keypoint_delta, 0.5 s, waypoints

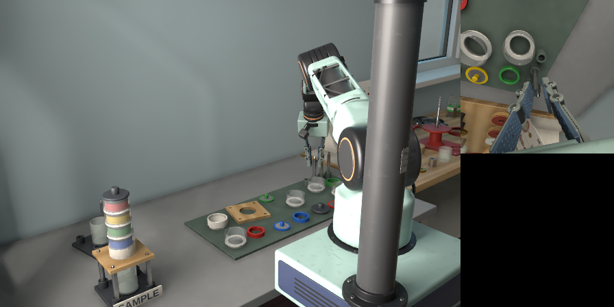R 270 566 1487, 10 95 31, -96 1 29, 21. Base. Camera 1436, -1 34 94, 100 3 0

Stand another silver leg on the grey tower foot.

R500501499488499505512499497 B500500500
